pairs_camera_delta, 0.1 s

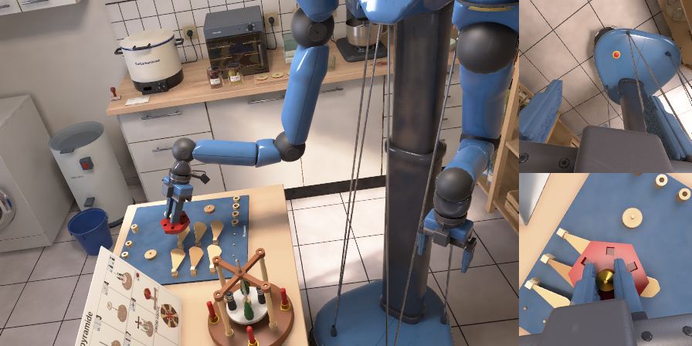R -274 139 1361, -23 93 30, -67 -37 64, 21. L 451 205 1058, 14 81 57, -75 -29 59, 94. Base. Camera 1008, -14 -81 -57

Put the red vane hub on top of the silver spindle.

R: position x=+28 y=+1 z=-44 rotation rx=-0.9 ry=-1.3 rz=-0.6 grip=-21 | L: position x=+0 y=+0 z=+0 rotation rx=+0.0 ry=+0.0 rz=+0.0 | base forward=+0 left=+0 turn_left=+0.0
